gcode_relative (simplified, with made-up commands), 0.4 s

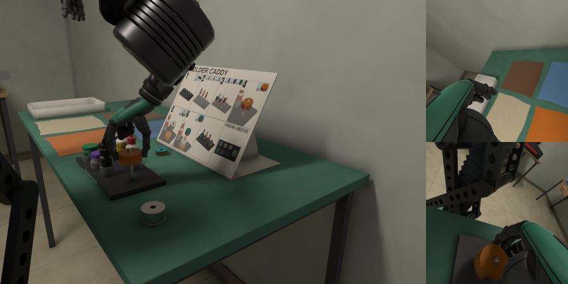R 209 -290 87, 2 1 -100, -24 97 0, 48, tips 15 14 124, 24 78 125, 6 76 125, -10 43 56, -22 42 51. L 596 -20 424, 0 0 -100, -100 0 0, 96, tips 15 12 123, 21 -106 124, 4 -106 125, -13 -107 122, -28 -104 102. Base. Camera -471 -507 334, 95 2 -30, 3 -100 0

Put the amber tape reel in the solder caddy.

T1 G91 G1 X0.2 Y0.5 Z-31.0 A0.0 B0.0 C0.0 S33.9
T1 M100 (thumb) -0.9 0.3 0.1
